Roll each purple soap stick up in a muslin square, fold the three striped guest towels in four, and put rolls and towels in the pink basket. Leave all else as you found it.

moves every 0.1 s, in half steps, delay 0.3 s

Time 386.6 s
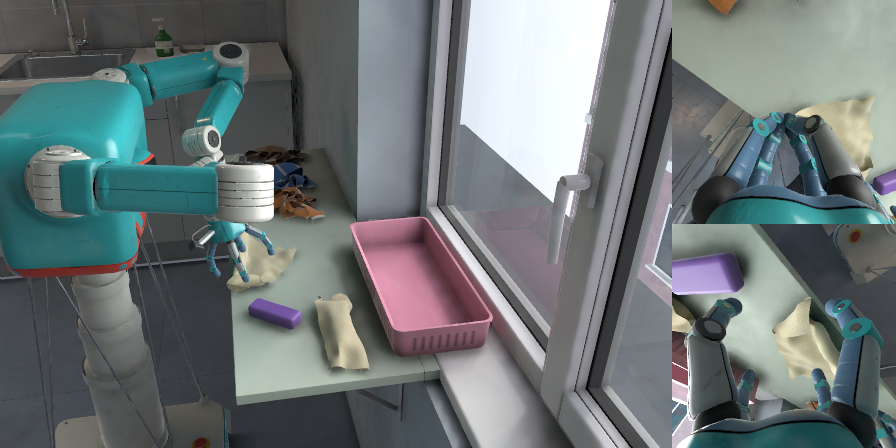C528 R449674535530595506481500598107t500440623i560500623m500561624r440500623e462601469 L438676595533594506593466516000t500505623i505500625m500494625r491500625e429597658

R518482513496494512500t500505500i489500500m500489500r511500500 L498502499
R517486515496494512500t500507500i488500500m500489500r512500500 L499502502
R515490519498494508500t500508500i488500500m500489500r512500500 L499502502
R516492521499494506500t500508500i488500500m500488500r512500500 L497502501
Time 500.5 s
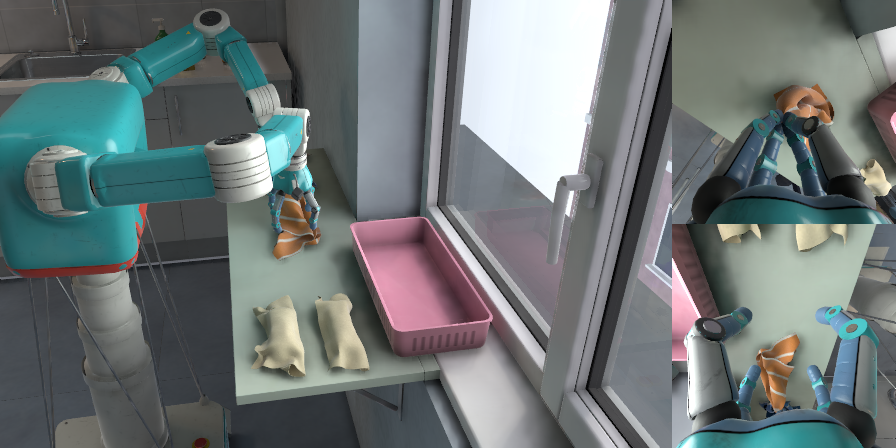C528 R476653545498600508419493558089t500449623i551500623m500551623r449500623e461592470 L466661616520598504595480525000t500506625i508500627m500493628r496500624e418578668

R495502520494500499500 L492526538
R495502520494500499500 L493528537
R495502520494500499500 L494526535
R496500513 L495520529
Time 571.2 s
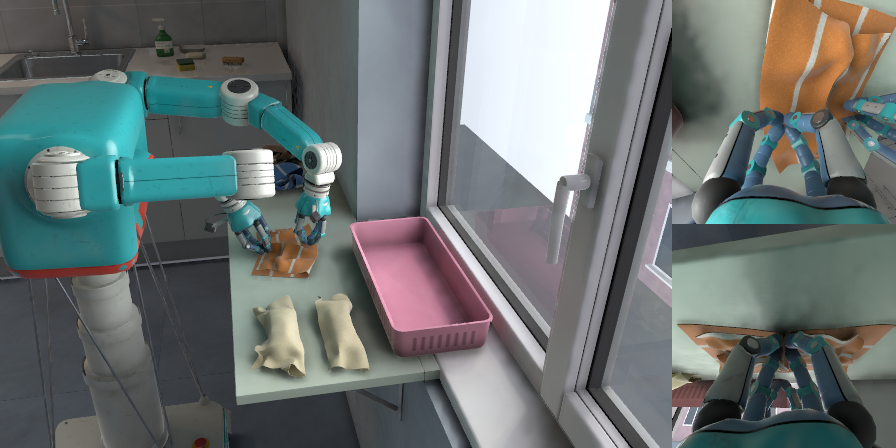C528 R454688574544590502560469574006t500491624i509500623m500510626r491500626e458613512 L482683575482598499434487426002t500508620i508500621m500493620r492500621e439611621

Rm500466472 Lt500497498i493500496m500507496r507500496
Lt500504502i503500502m500498502r498500502
hold
Lm500498501
Lt500497498i495500497m500504497r506500496
Lt500488493i484500488m500516488r517500487
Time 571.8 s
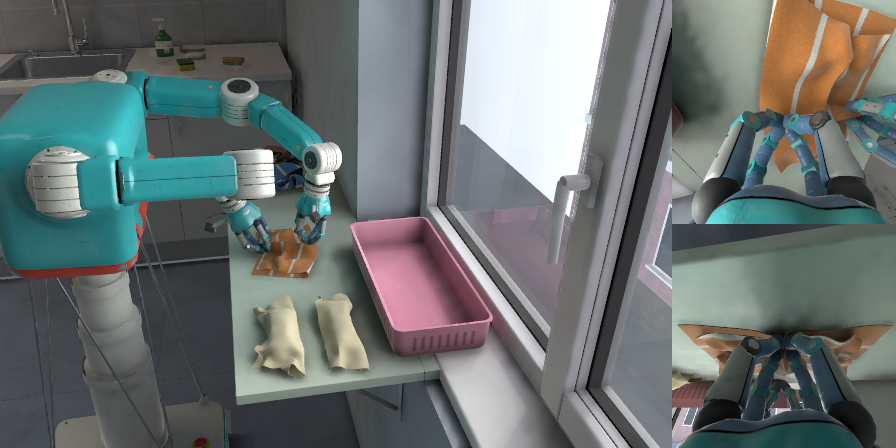C528 R454688574543590502560469574005t500491624i508500623m500510625r491500625e458613512 L482683575482598499434487426001t500508620i509500621m500493620r492500621e439611621

Lt500481487i475500478m500524479r525500478
Lt500485490i479500482m500521483r522500482
R499502497 L497496501t500494495i488500491m500511491r512500490
R499500497 L496494500t500514502i512500502m500487502r488500502
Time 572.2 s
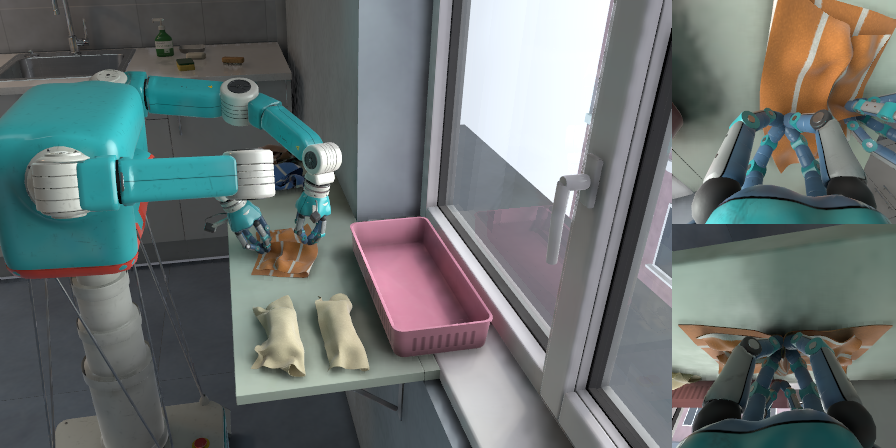C528 R454688574543590502560469574005t500491624i508500623m500510625r491500625e458613512 L482683575482598499434487426000t500506619i507500619m500495618r493500620e439611621

R499496497e500494500 Lt500528504i534500506m500466505r467500505
R499492497e500492500 L496494500t500532504i537500505m500463505r464500505
R498490499e501494498 L494494499i528500503m500472503r472500503
R498488499e501490503 L494494499i513500500m500487501r487500500
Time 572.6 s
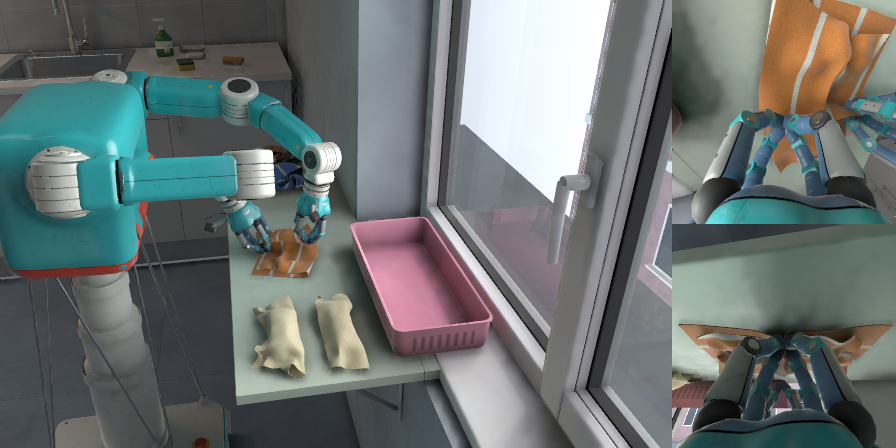C528 R454688574543590502560469574005t500491624i508500623m500510625r491500625e458612512 L482682575482598499434487426006t500510619i510500619m500491618r490500619e439610622

R500488500e501490503 L494492499t500503500i503500499m500497500r497500499
R500488500e501496498 L494492499i499500499
R498488499 L494492499t500499500i498500500m500502500r502500500
R497490501 L494494499i498500500
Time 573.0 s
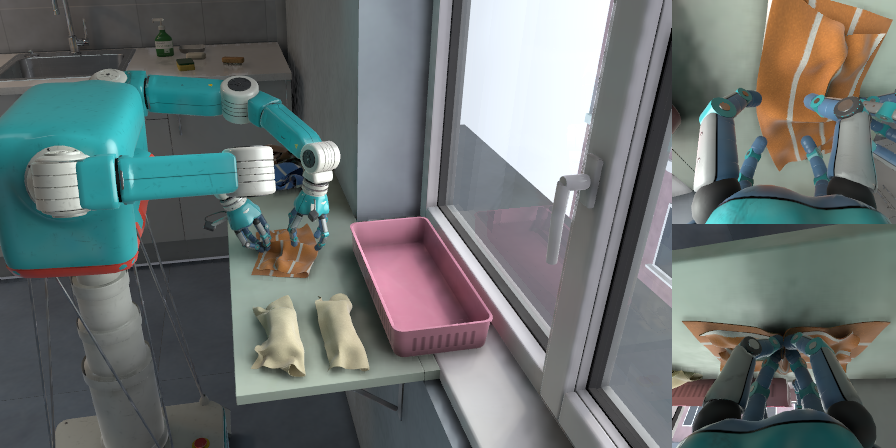C528 R454687574543590502560469574005t500491624i508500623m500510625r491500625e458610512 L481682575482598499434487426066t500539623i542500624m500460623r459500624e439610623

R497490501 L496494500i498500500r502500500
R499488502 L496492500t500499500i498500500m500501500
R498488499 L494492499m500501500
R498488499 L494494499m500501500r501500500
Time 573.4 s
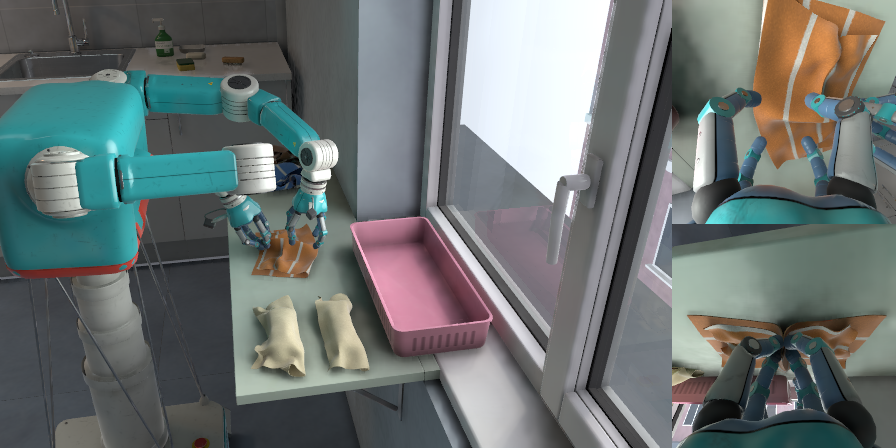C528 R454685574543590502560469574005t500491624i508500623m500510625r491500625e459610511 L480681574482598499434487426064t500538623i540500623m500461623r460500623e439609624

R498488499 L494494499i499500500r501500500
R498488499 L493494501i499500500m500501500
R498488499 L494492499i498500500m500501500r502500500
R498490499 L496492500r501500500
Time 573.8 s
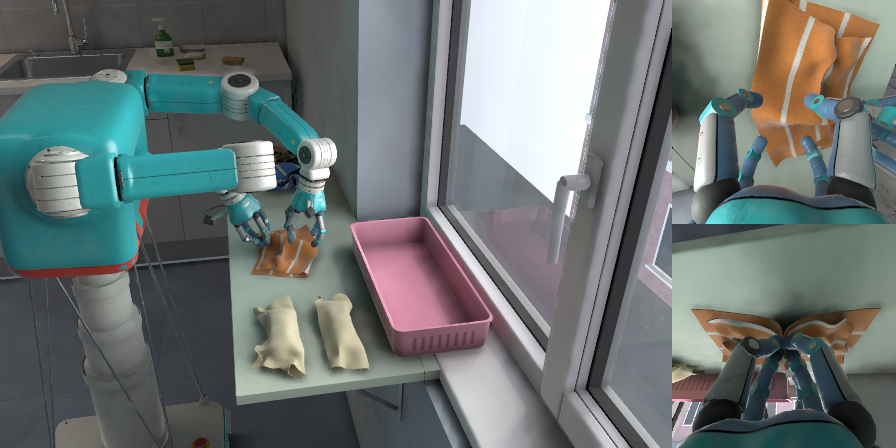C528 R454683574543590502560469574005t500491624i508500623m500510625r491500625e459608511 L479680574482598499434487426062t500537623i538500623m500462623r462500623e439608625

R498492499 L496494500i499500500m500501500r501500500
R499492502 L496496500
hold
R498496499
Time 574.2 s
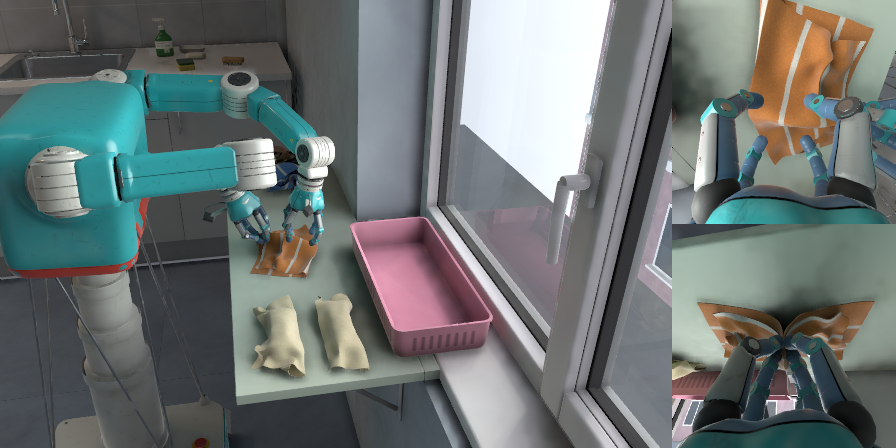C528 R454681574543590502560469574005t500491624i508500623m500510625r491500625e459608511 L478679574482598499434487426062t500537623i537500623m500462623r463500623e439607625

hold
hold
hold
hold
hold
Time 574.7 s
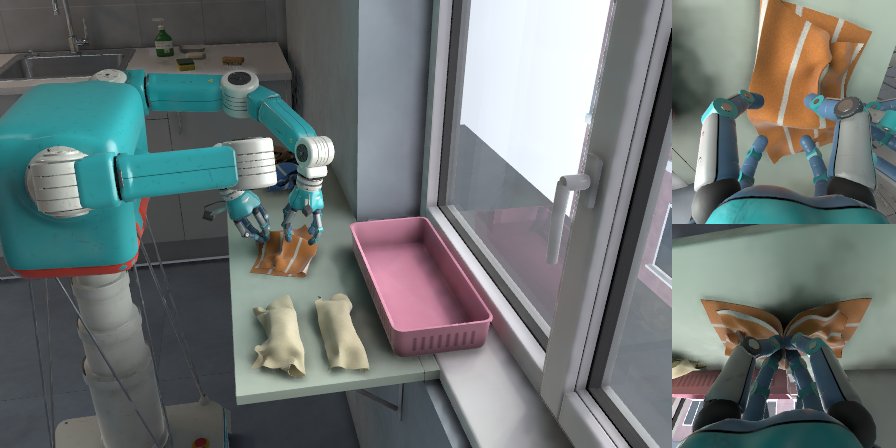C528 R454680574543590502560469574005t500491624i508500623m500510625r491500625e459607511 L478678574482598499434487426061t500537623i537500623m500463623r463500623e439607626

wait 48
Li499500500r501500500
L498504499t500496500i496500500m500504500r504500500
L499512502
L499520502t500500501i499500500m500501500r501500500
L499526502t500494499i490500498m500510498r510500498
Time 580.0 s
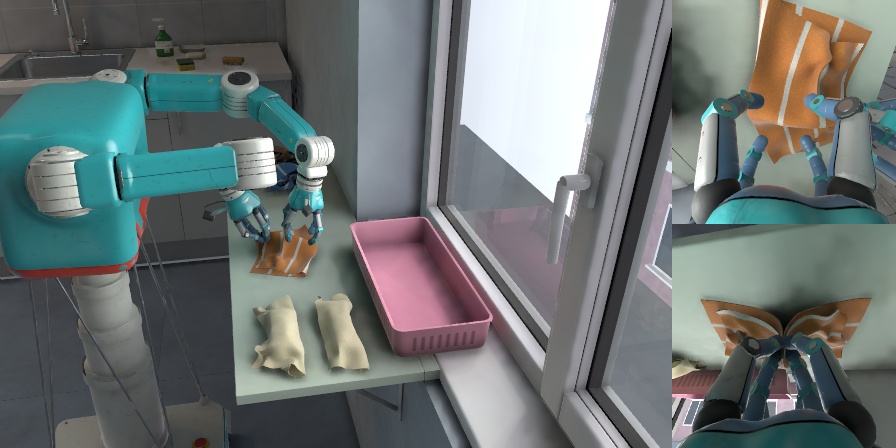C528 R454680574543590502560469574005t500491624i508500623m500510625r491500625e459607511 L478679574482598499434487426061t500537623i537500623m500463623r463500623e439608626

L497528501t500498500i499500500m500502500r501500500
L499526502t500493498i490500497m500509498r510500497
L499520502t500501501i503500501m500497501r497500501
L499512502
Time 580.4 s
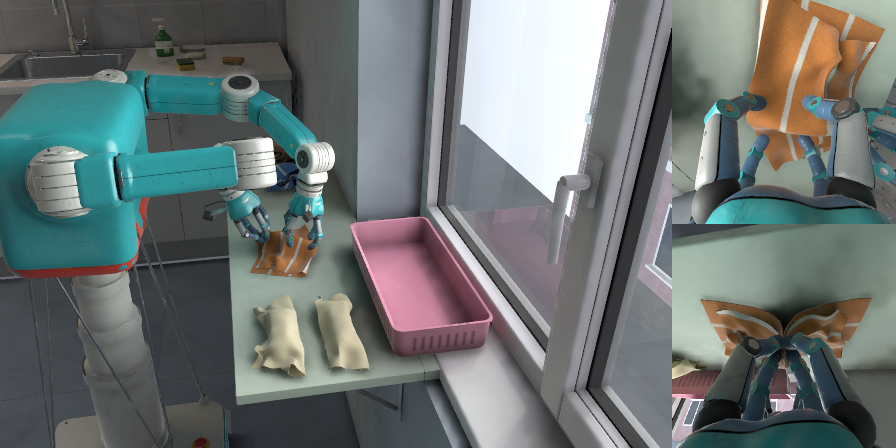C528 R454680574543590502560469574005t500491624i508500623m500510625r491500625e459607511 L478684575482598499434487426051t500533623i531500623m500469622r469500623e439611625

L500504500t500503501
Li505500501m500495501
Li506500501m500494502r499500500
Li507500502
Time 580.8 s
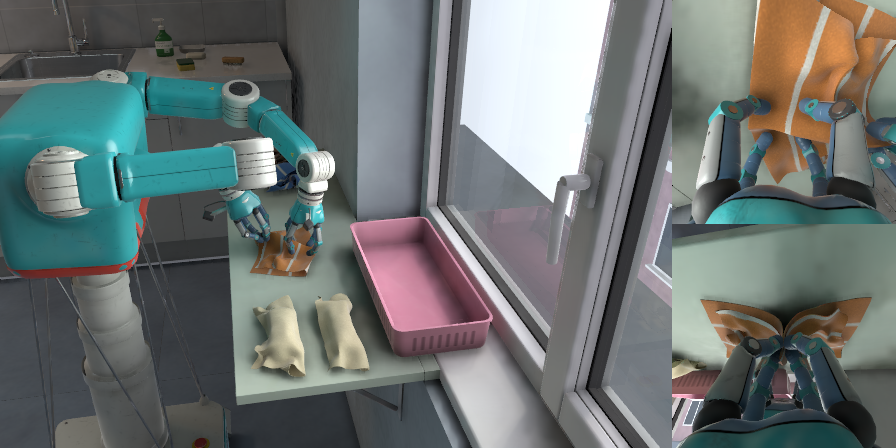C528 R454680574543590502560469574005t500491624i508500623m500510625r491500625e459607511 L478688575482598499434487426048t500532623i528500622m500471622r469500623e439613624

Li507500502m500493502
L497504501i507500502m500493502
Li507500502m500492502
Li508500502
Lt500496500i500500502m500500502r505500500
L499504502t500495500i497500501m500503501
Lt500495500i496500501m500504501r505500500
Lt500495500i495500500m500504500r505500500
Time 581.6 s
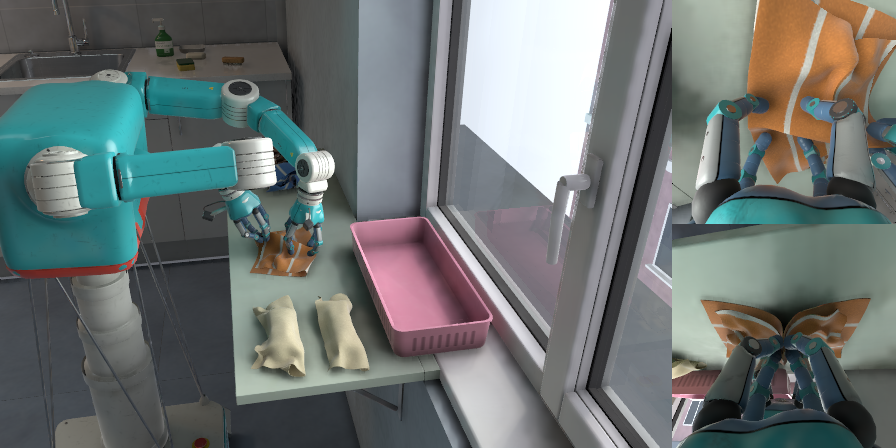C528 R454680574543590502560469574005t500491624i508500623m500510625r491500625e459607511 L478688575483599499434488426050t500533623i531500623m500469622r467500623e439613624

Lt500495500i495500500m500504500r505500500
Lt500495500i496500500m500504500r505500500
Lt500495500i496500501m500504501r505500500
Lt500495500i496500501m500503501r505500500
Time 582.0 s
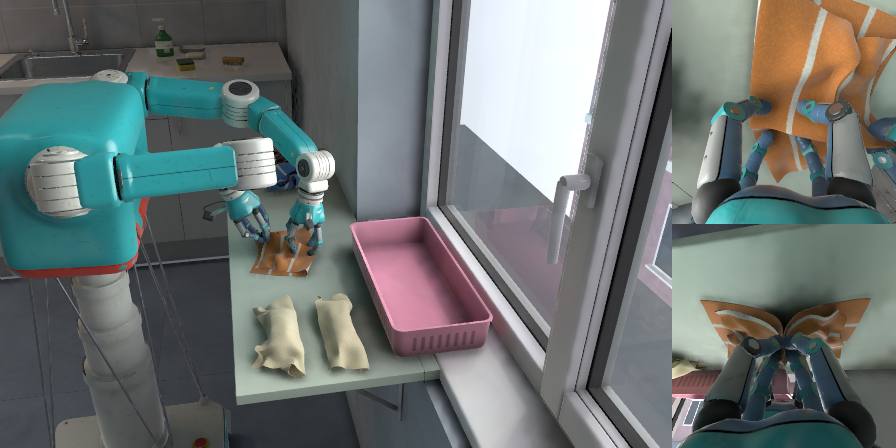C528 R454680574543590502560469574005t500491624i508500623m500510625r491500625e459607511 L478688575483599499434488426039t500527623i525500623m500474623r473500623e439613624

Lt500495500i496500501m500503501r505500500
Lt500495500i496500501m500504501r506500500
Lt500495500i495500500m500504500r506500500
Lt500495500i495500500m500504500r506500500
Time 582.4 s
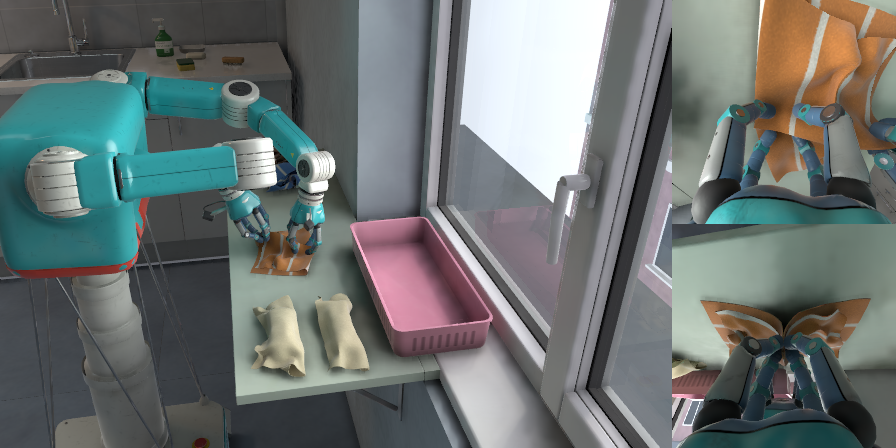C528 R454680574543590502560469574005t500491624i508500623m500510625r491500625e459607511 L478688575483598499434488426028t500520623i520500623m500479623r479500623e439613624

Lt500495500i495500500m500505500r506500500
Lt500495500i495500500r506500499
Lt500495500i495500500m500504500r506500499
Lt500495500i495500500m500505500r506500499
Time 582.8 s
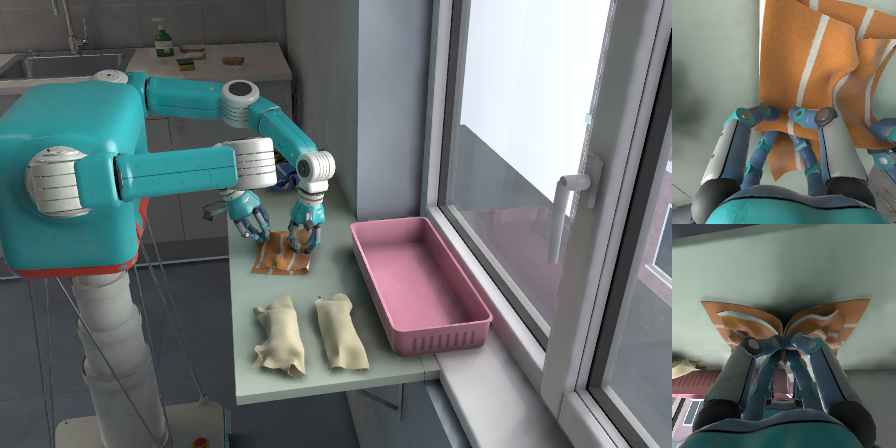C528 R454680574543590502560469574005t500491624i508500623m500510625r491500625e459607511 L478688575483598499434488426018t500515623i515500623m500483623r485500624e439613624

Lt500494500i495500500r506500500
Lt500493499i494500500m500505500r506500500
Lt500492499i493500499m500506500r507500499
Lt500497498i498500499m500507499r503500498
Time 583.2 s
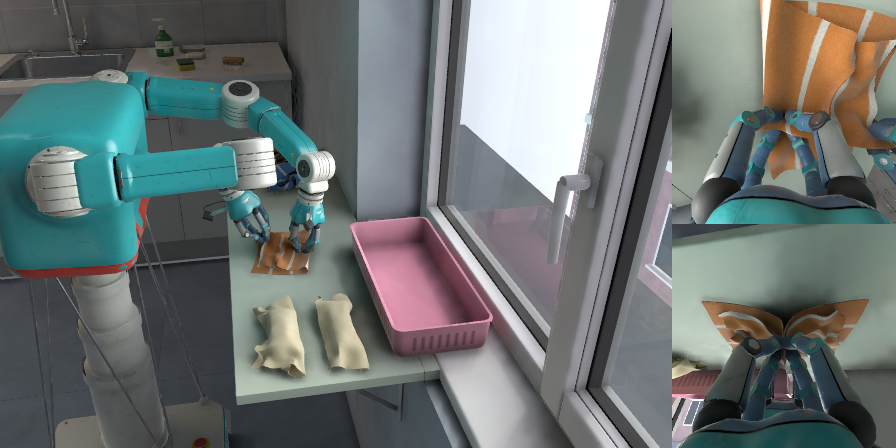C528 R454680574543590502560469574005t500491624i508500623m500510625r491500625e459607511 L478688575482598499434488426010t500511624i511500624m500487623r489500624e439613624

Lm500508499
Lt500486492i484500491m500515491r518500490
Lt500477487i472500482m500525483r529500482
Lt500472481i465500472m500532473r536500472
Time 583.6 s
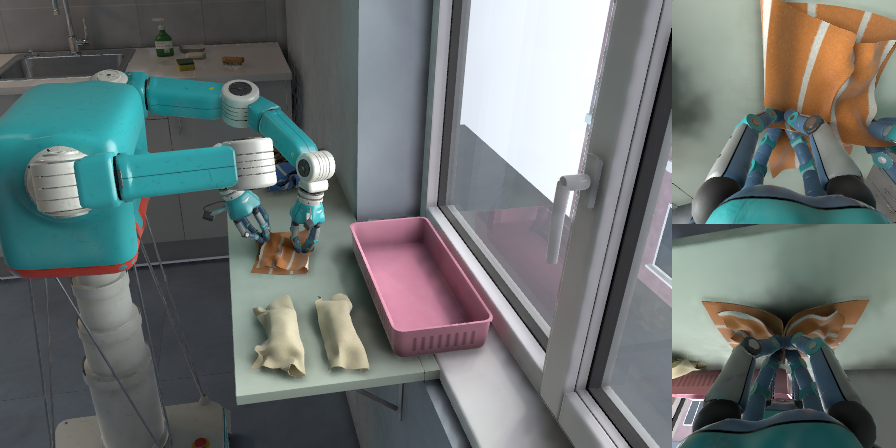C528 R454680574543590502560469574005t500491624i508500623m500510625r491500625e459607511 L478688575483598499434488426007t500510625i510500625m500490625r489500625e439613624

Li466500473
hold
L498504499
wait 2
L500504500
hold
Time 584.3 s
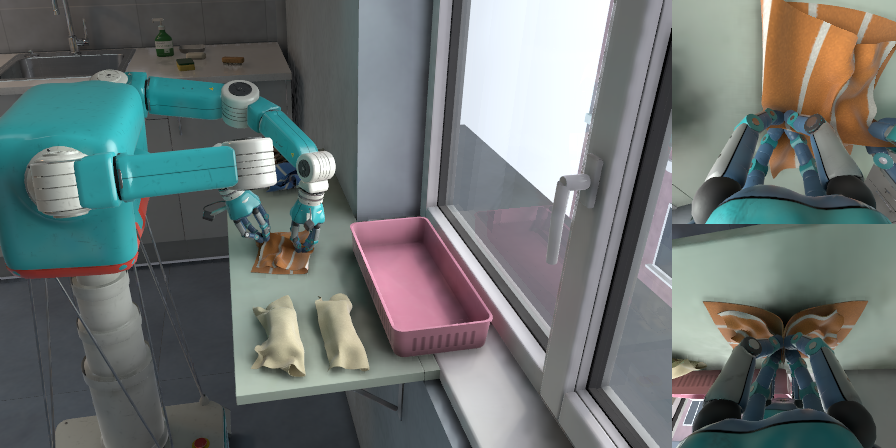C528 R454680574543590502560469574005t500491623i508500623m500510625r491500625e459607511 L478688575482598499434487426005t500509625i509500624m500491624r491500624e439613624

L500504500
hold
Ri469500475 L500504500
L502504501
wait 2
L502506501
hold
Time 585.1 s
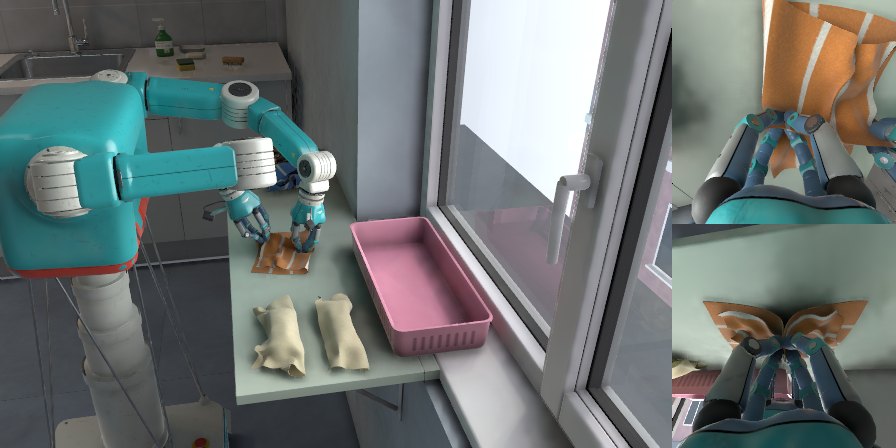C528 R454680574543590502560469574005t500491623i508500623m500510625r491500625e459607511 L479688575482598499434487426005t500509625i509500624m500491624r491500624e439613624

Lm500531475
L502506501
hold
L502506501
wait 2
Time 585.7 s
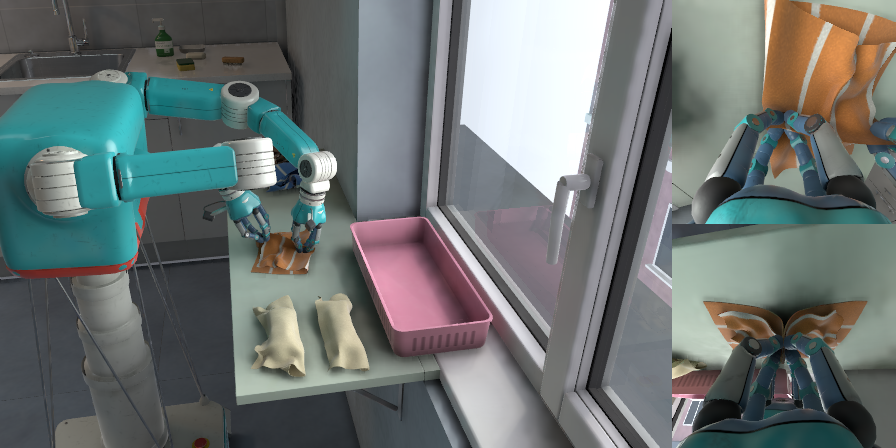C528 R454680574543590502560469574005t500491623i508500623m500510625r491500625e459607511 L479688575482598499434487426005t500509625i508500624m500491624r491500624e439614623

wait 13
R497494501 L502496501
R497490501 L502484501
R497484501 L502468501
R497482501 L500456500
R498482499 L499452497
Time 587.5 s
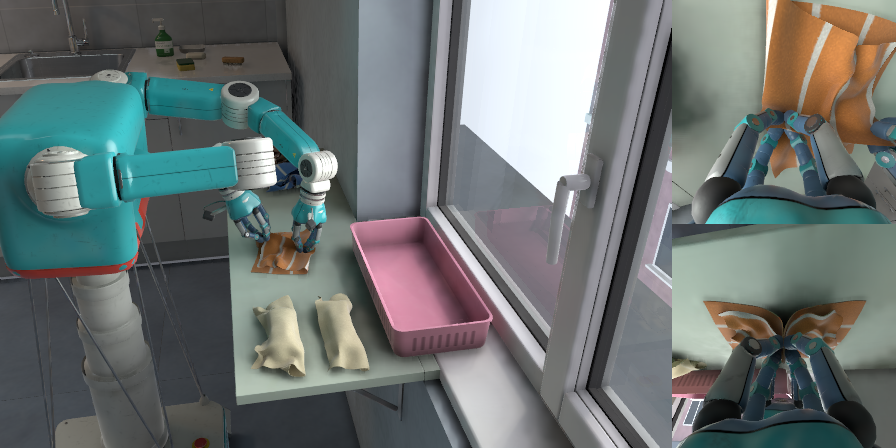C528 R454680574543590502560469574005t500492623i508500623m500510625r491500625e459607511 L479687575482598499434487426005t500509625i508500624m500491624r491500624e439613623

R498480499 L501452498
R500474500 L500452500
R498466499 L498452499
R498460499 L499454497
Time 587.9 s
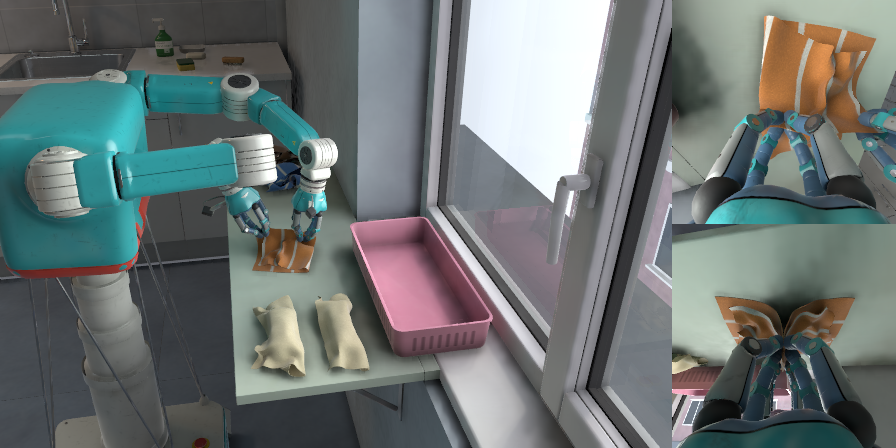C528 R454676574543590502560469574005t500492623i508500623m500510625r491500625e459605510 L480677575482598499434487426005t500509625i508500624m500491624r491500624e439607625

R499456497 L499454497
R499454497 L499452497
R499454497 L499454497
R500458496e499470493 L499458497e500488500
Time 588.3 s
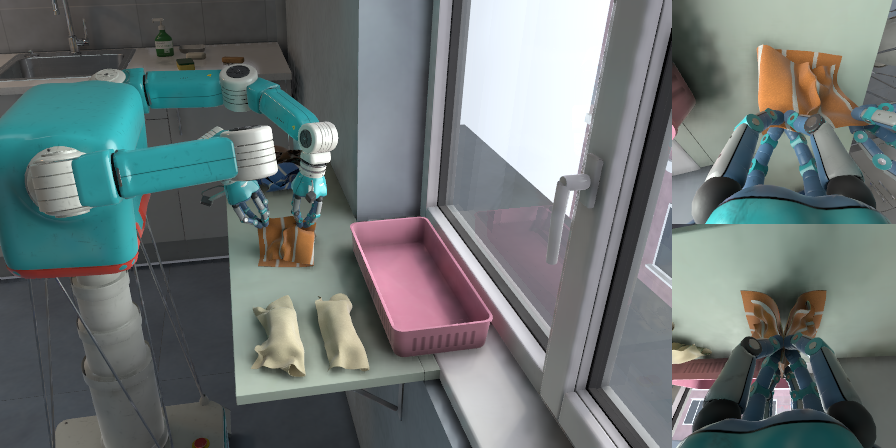C528 R454668574543590502560469574005t500492623i508500623m500510625r491500625e459600509 L480668575482598499434487426005t500509625i508500624m500491624r491500624e439602626

R502464492500496500500 L499464497500496500500e499474497
R504476484500488500500 L500474496500486500500e500476496
R507484477500478500500 L501482494500478500500
R509494473500474500500 L501494494502474501500
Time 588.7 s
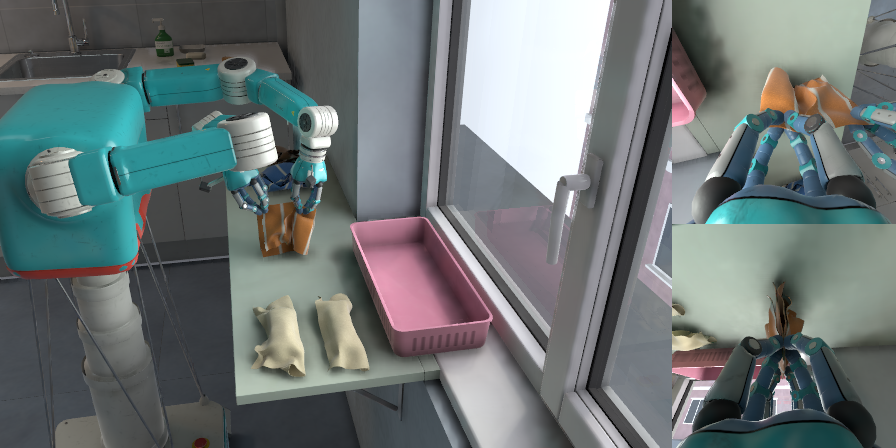C528 R454659573543590503559469575005t500492623i508500623m500510625r491500625e459594507 L480659574482598499435487425005t500509625i508500624m500491624r491500624e439597625

R512494472500474500500 L504494493502474501500
R511496470500474500500r535500471 L500494491500474500500
R511496470500474500500 L500492491500472500500
R512494470500474500500 L501494494500472500500
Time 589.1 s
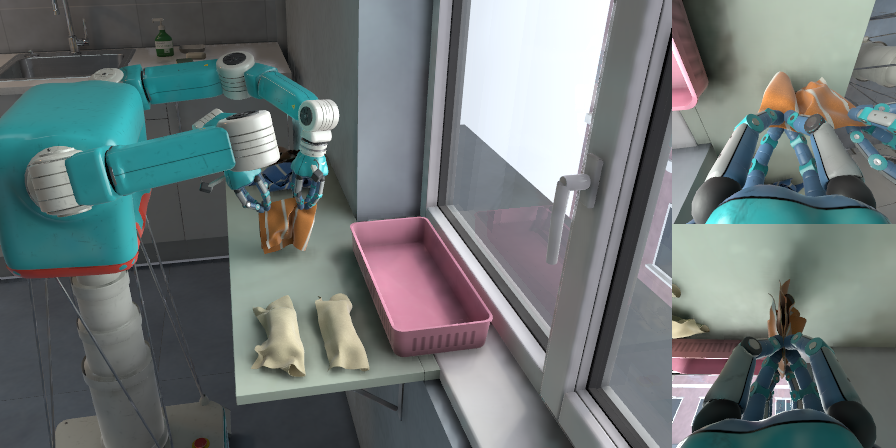C528 R457657568542590511545469584005t500492623i508500623m500510625r491500625e462592497 L481657573482598496449488415005t500509625i508500624m500491624r491500624e439595625

R512494470500474500500 L500496491500474500500
R510496471500474500500 L499494493500474500500
R510496471500472500500 L499494493501474498500
R512494470500472500500 L501494494501474498500
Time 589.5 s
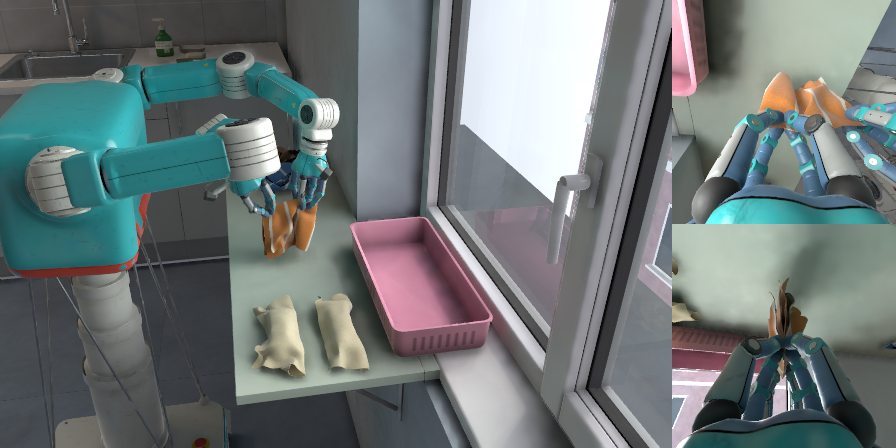C528 R460657561539590519527469591005t500492623i508500623m500510625r491500625e463591485 L481656571484598492468487406005t500509625i508500624m500491624r491500624e439595625

R512494470500474500500 L502496492500474500500
R510494471500474500500 L500496491500474500500
R510494471500474500500 L498496490500474500500
R512496472500474500500 L498494490500474500500
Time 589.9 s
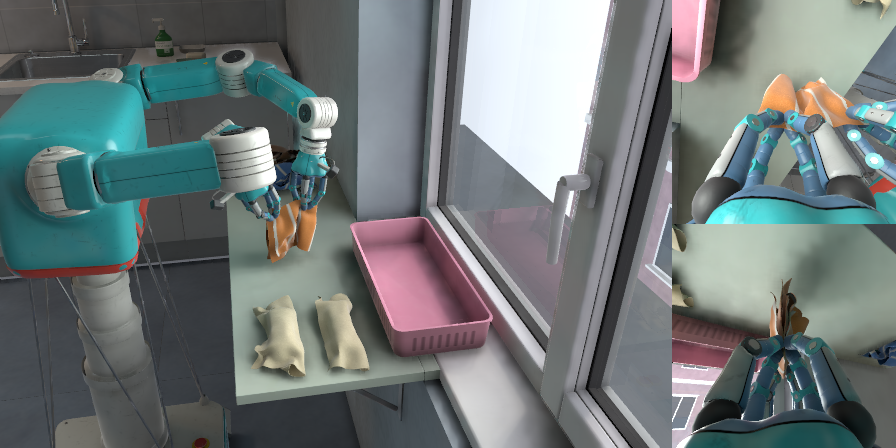C528 R462656556535590526510469595005t500492623i508500623m500510625r492500625e462591475 L482656569486598490485488402005t500509625i508500624m500491624r491500624e438594626

R513496473499474502500 L498496490500474500500r534500473
R514496476501474503500 L496496491500474500500
R515498479502474501500 L494496490500472500500
R515498479500474500500 L495496488500474500500
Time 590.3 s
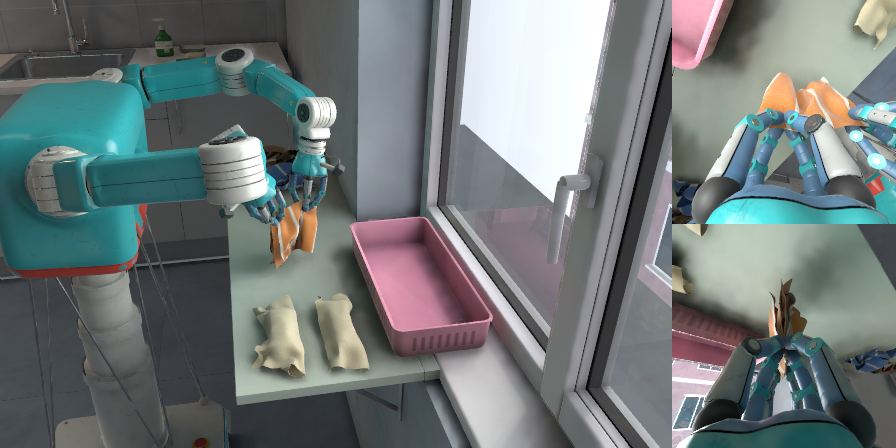C528 R465656549528590533488469594005t500492623i508500623m500510625r492500625e459590461 L482655567488598487508488401005t500509625i508500624m500491624r491500624e438593626

R515498479500472500500 L495498488500474500500
R516498481500472500500m500465471e487496471 L493498487500472500500
R516498481500474500500e488496474 L493498487502474501500
R514498480500474500500e489500477 L493498487500474500500
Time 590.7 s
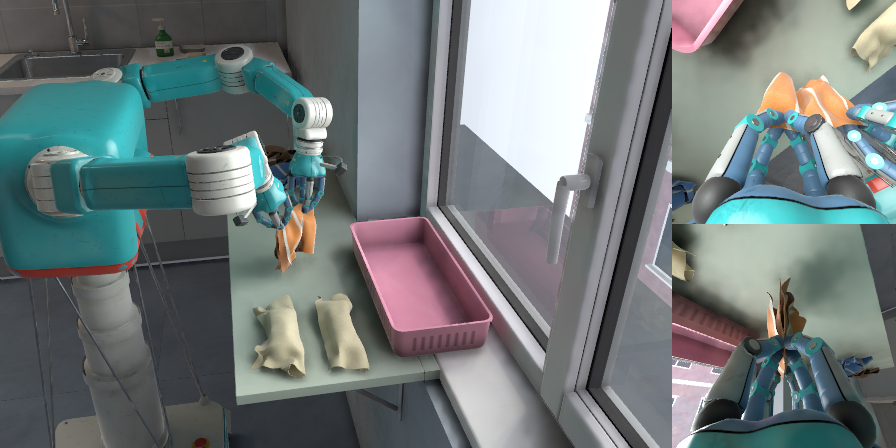C528 R469656544521590539469468590005t500492623i508500623m500510625r492500625e456591453 L481655564491598485528488405005t500509625i508500623m500491624r491500624e438592626

R515500479500474500500 L491500487500474500500
R514500480500472500500 L493498487500474500500
R516498481501472498500 L492498485500474500500
R516498481501474498500 L492498485500474500500
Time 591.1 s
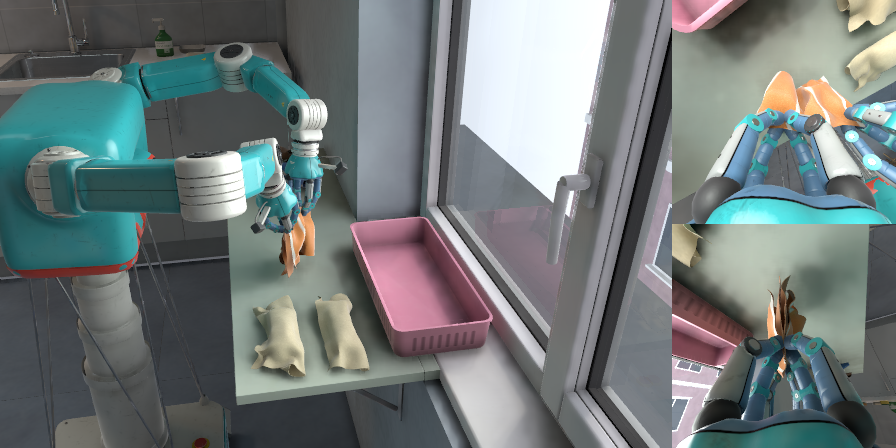C528 R472656540512590542452468582005t500492623i508500623m500511625r492500624e453591448 L480656562494598483547488412005t500509625i508500623m500491624r491500624e438590626

R516498481500474500500 L493498487502472501500
R514498480500472500500 L493498487500472500500
R515500479500472500500 L491500487500474500500m500531474
R516500481500472500500 L491498487500474500500
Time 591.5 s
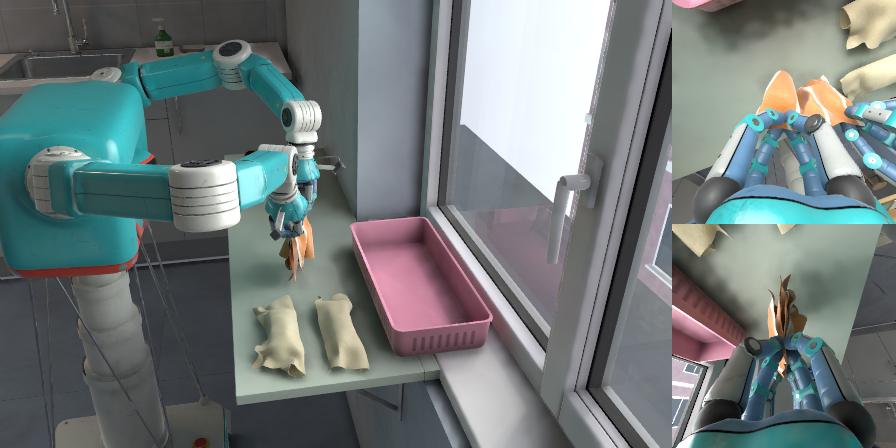C528 R476656536504590544436468570005t500492623i508500623m500511626r492500624e452593445 L479656559498598483564488424005t500509625i508500623m500491624r492500624e438588624

R515498483500474500500 L491498487500474500500i467500474
R512498486500480500500r533500473 L494498490500480500500
R507496490500486500500 L495498493500486500500
R503498495
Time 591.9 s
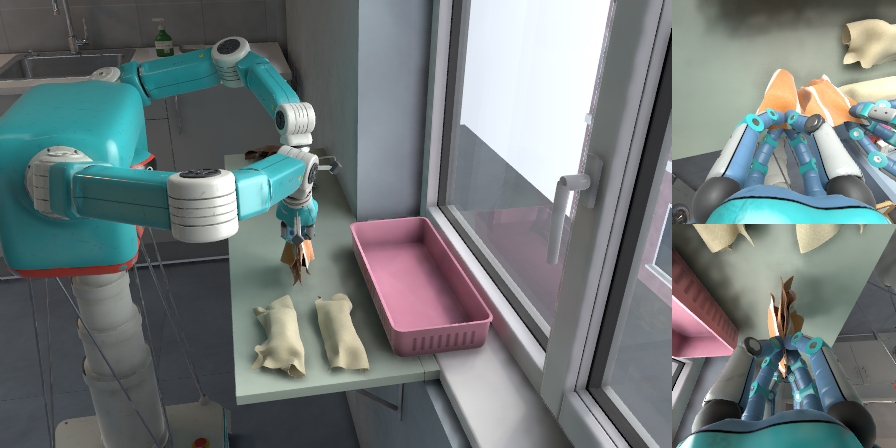C528 R480657531495590544423468556005t500492623i508500623m500511626r493500624e452596443 L477656556501598482578488438005t500509625i508500623m500491624r492500624e437586623

hold
hold
hold
hold
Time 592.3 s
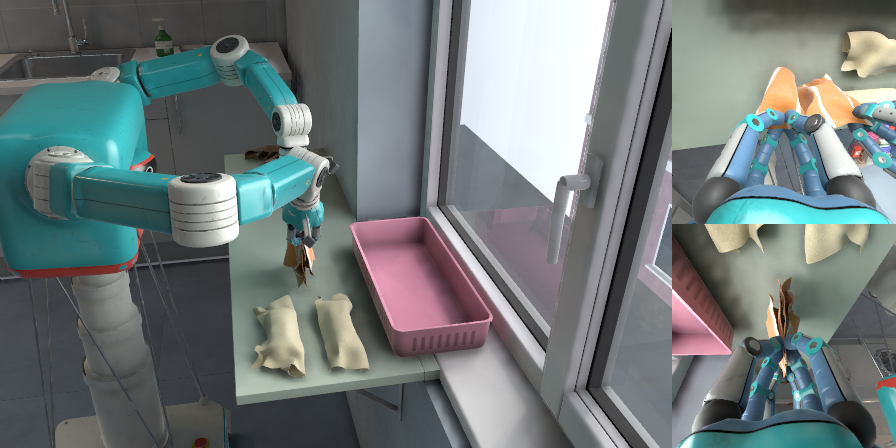C528 R481657530492590544420468551005t500493623i508500623m500511626r493500624e452597443 L477656555502598482582488443005t500510625i508500623m500491624r492500624e437586623

hold
hold
hold
hold
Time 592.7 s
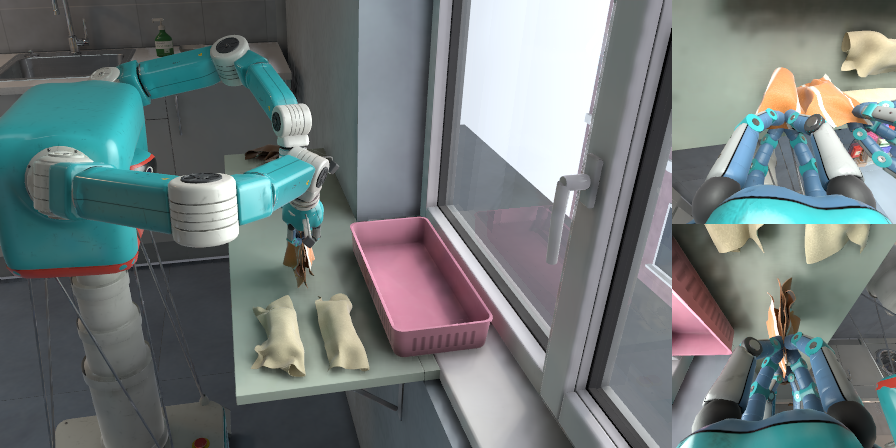C528 R481657530492590543420468551005t500493623i508500623m500511626r493500624e452597443 L477656555502598482581488443005t500510625i508500623m500491624r492500624e437586623

hold
R496498500 L496498498506500501500
R492500498 L494500499511500501500
R488502496 L490502497513500502500e498490472
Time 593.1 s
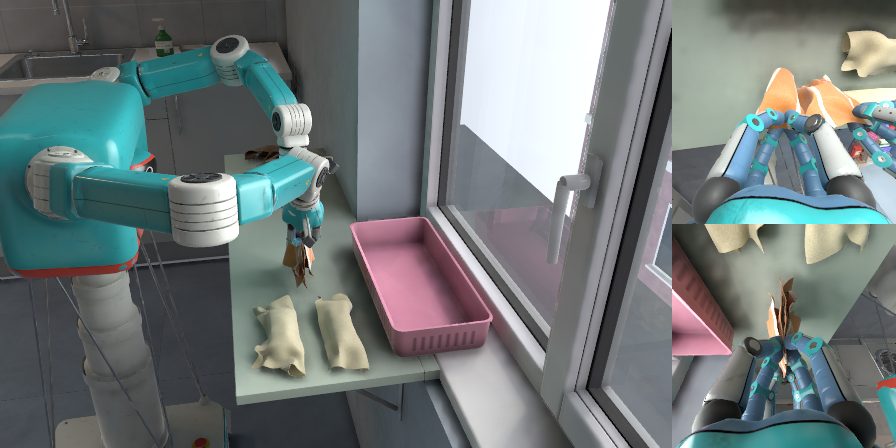C528 R481657530492590543420468551005t500493623i508500623m500511626r493500624e452597443 L477656555502598482581488443005t500510625i508500623m500491624r492500624e437586623

R488502496 L487502498517500502500
R488502496 L487502498519500503500
R488502496e498494499 L488502496519500503500
R488504496 L487502498519500503500
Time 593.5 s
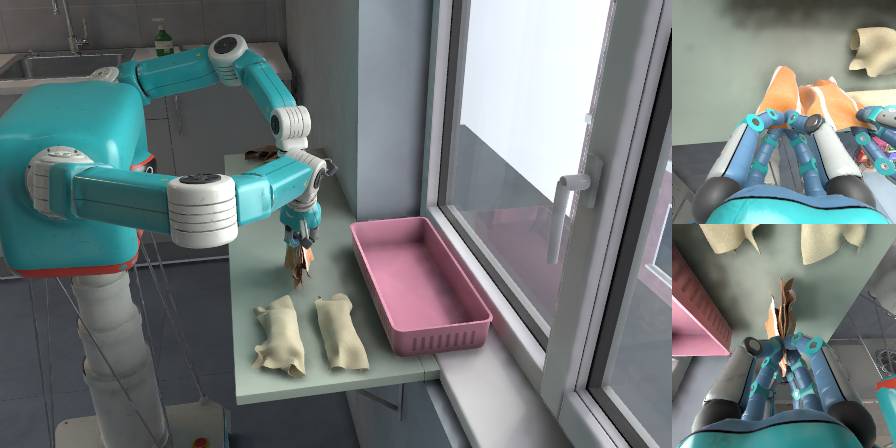C528 R479658530492590543420468551005t500493623i508500623m500511626r493500624e452597443 L476657554501600490581494442005t500510625i508500623m500491624r492500624e437585619

R487502496 L487502498517500502500
R488502496 L489502499514500503500
L494500499510500503500
R496498498 L496498500504500500500
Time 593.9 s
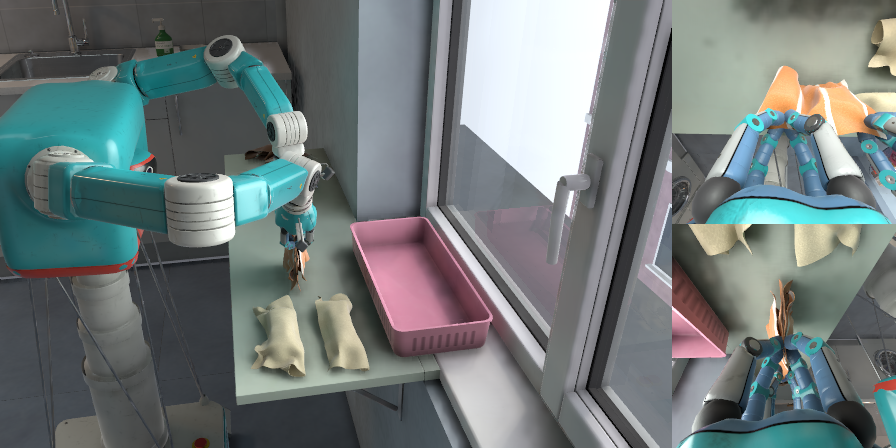C528 R477659529492590544420468551005t500493623i508500623m500511626r493500624e451596441 L473658554499600506581504442006t500510625i508500623m500491624r492500624e436584609

hold
hold
L499498502
hold
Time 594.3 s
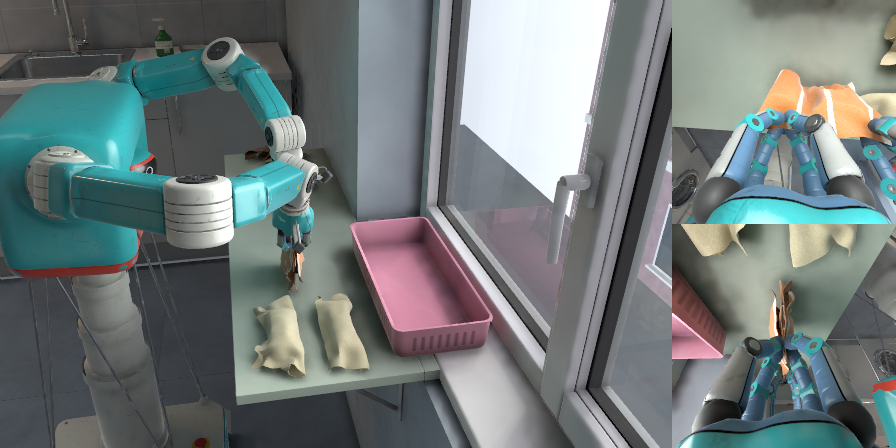C528 R476659529492590544420468551005t500493623i508500623m500511626r493500624e450596441 L472659554498599510581508442006t500510625i508500623m500491624r492500624e436584607

hold
hold
hold
hold
